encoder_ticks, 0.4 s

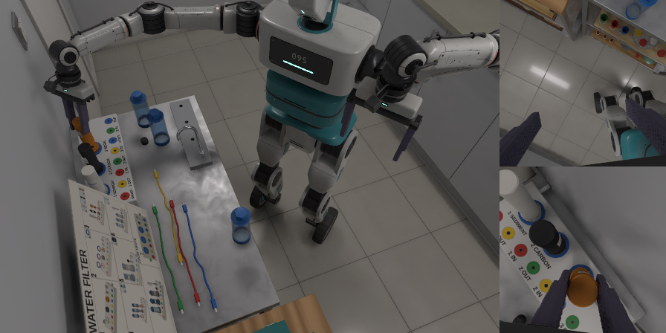R joints 93 58 -87 50 92 -81 -18, 589 -548 1006, 26 4 -97, 15 -99 0, 38. L joints -7 130 39 109 137 -99 39, 325 296 1228, 0 0 -100, 0 -100 0, 128. Torso joints 395. Base. Camera 989 378 1962, -49 -32 -81, -55 84 0
3109,2710,1053,2615,3098,1130,1849,38,1973,3522,2489,3286,3609,917,2496,128,395,0,0,2048

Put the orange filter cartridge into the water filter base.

3104,2714,1053,2619,3098,1135,1849,28,1973,3521,2488,3286,3609,916,2496,128,395,0,0,2048
